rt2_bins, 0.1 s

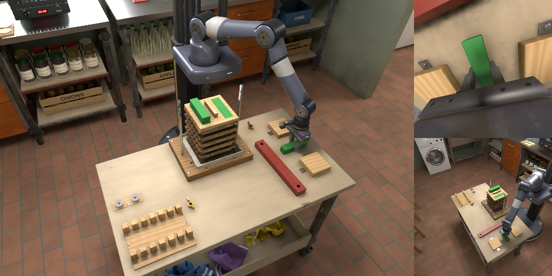R 596 222 23, 0 0 -100, -100 0 0, 33. Base. Camera 1336 -583 1055, -64 31 -70, 42 91 1

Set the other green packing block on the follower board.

0 128 128 130 128 128 128 255 128 128 128
